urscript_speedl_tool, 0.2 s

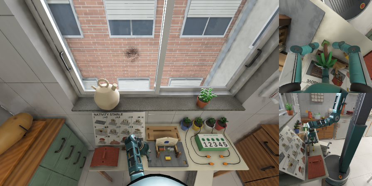R 17 896 275, 0 100 0, -100 0 -2, 45, tips 0 -30 152, 27 15 153, -27 16 153. Base. Head 25 43. Camera 949, 0 68 73, 100 0 0

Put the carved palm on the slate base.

speedl(in_tool([0.000, 0.000, 0.004, 0.00, 0.00, 0.00]), a=5)
rq_move(192)
set_thumb([0.000, 0.016, 0.000])
set_index([-0.012, -0.007, 0.000])
set_middle([0.012, -0.007, 0.000])
set_base([0.000, 0.000, 0.00])
set_head([0.00, 0.00])
